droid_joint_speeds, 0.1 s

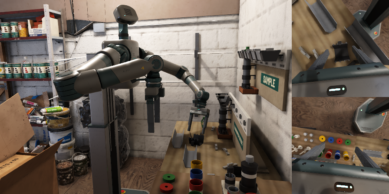R joints -31 73 37 132 82 -103 32, 338 -511 342, 0 0 -100, 0 100 0, 128. L joints 64 41 -100 96 -90 55 -67, 506 150 96, -18 -36 -91, -89 45 0, 98. Torso joints 859. Base. Camera 522 -1449 640, -22 96 -18, 98 22 -3

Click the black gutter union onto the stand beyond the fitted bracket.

[0.00, 0.00, 0.00, 0.00, 0.00, 0.00, 0.00, 0.00, 0.00, 0.00, 0.00, 0.00, 0.00, 0.00, 0.00, 0.23, 0.000, 0.000, 0.000, 0.00]
